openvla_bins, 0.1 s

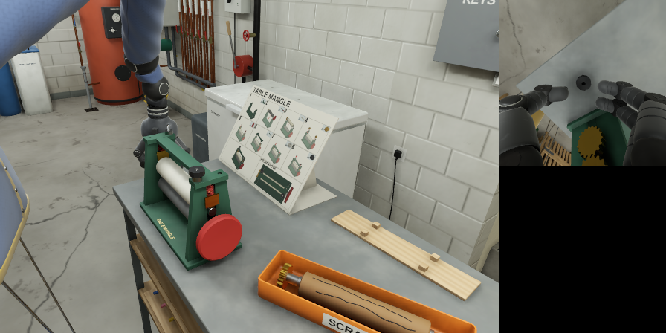R -275 8 1133, -3 89 45, 100 5 -4, 44, tips 0 -34 158, 15 33 160, -15 33 160. Camera 581, 2 -89 -45

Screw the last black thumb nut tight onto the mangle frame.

128 131 130 128 128 128 74 128 128 128 128 128 128 128 128 128
